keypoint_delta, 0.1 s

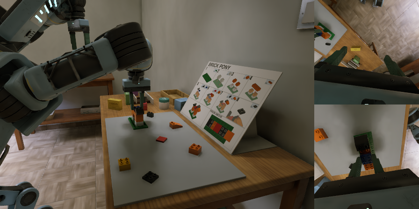R -89 260 800, -1 100 0, -95 -1 -31, 31. L -369 13 968, 0 100 0, -77 0 64, 110. Base. Camera 347, 0 30 95, 100 0 0

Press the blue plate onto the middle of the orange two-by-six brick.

R500501502490500495512500503 L500500500 B500500500
